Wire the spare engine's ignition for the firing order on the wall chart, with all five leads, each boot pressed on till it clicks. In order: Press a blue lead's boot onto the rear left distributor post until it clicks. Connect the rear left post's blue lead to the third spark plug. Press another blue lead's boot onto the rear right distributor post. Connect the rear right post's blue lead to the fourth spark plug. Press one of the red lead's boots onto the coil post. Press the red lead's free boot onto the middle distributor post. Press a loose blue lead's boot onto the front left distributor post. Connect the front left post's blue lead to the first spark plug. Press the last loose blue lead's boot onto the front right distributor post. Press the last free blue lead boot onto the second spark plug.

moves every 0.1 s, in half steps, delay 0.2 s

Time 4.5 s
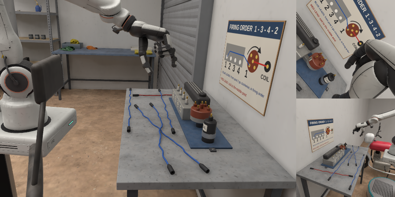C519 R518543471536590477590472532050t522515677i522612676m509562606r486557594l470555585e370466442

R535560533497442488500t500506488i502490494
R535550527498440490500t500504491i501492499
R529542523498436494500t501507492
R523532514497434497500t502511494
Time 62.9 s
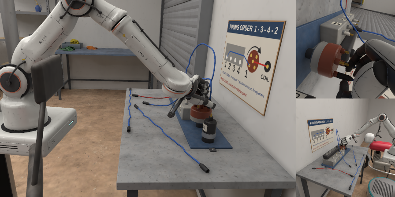C519 R573584482587545519480498598014t524543654i524594656m509562603r486558592l470556582e446486443

R435472532511500522500i500497500l501499501
R427480549513500532500m500500501l501499501
R421488562515500537500i500499500
R424498569516500541500
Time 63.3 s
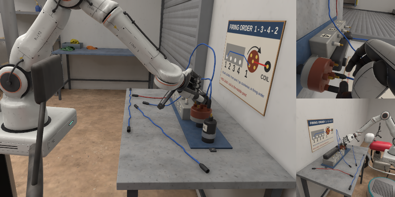C519 R561579487582554522481489598015t524541654i524593656m509562605r486557594l470556584e438480445

R427504570516502545500
R431508569515504548500
R434508565514504546500
R435512565512504547500
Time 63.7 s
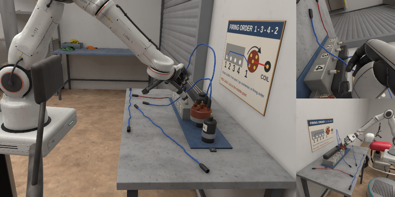C519 R544580503562574527489474596015t524541654i524592657m509562605r486557594l470555584e431475449

R439514563510506548500
R442514564509506548500
R444516564507508549500
R447520562504510548500
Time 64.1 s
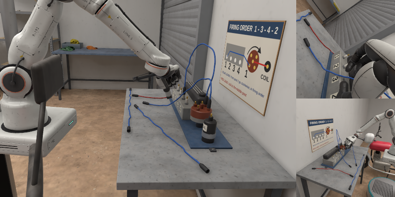C519 R529584517533589532505465593015t524541654i524592657m509562605r486557594l470555584e429475453

R449522561502512549500
R454522562501514547500
R456526563500514548500
R461532565497516546500
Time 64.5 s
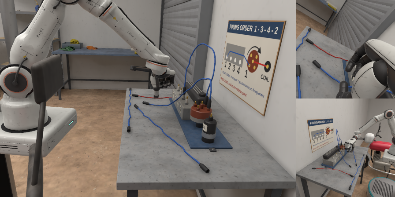C519 R516590531501595531526469592015t524541654i524592657m509562605r486557594l470555584e431476458

R466538565496516545500
R471546563495516541500
R478552558493516537500
R485552549494514528500
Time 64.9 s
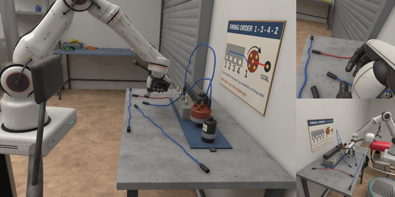C519 R507598546471591530544485588015t524541654i524592657m509562605r486557594l470555584e437482466

R491548538497512519500
R498538522499508509500
R500524511
R501510502
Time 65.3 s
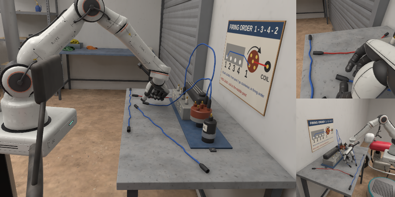C519 R503609556456585529554500584015t524541654i524592657m509562605r486557594l470555584e444490474

hold
R499496498500500500500
hold
hold
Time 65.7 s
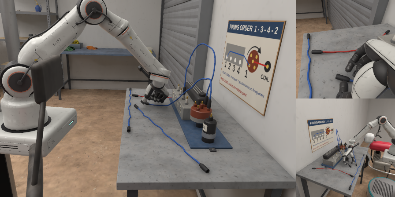C519 R504612557456585529554499584015t524541654i524592657m509562605r486557594l470555584e446492475

hold
hold
hold
R499496496
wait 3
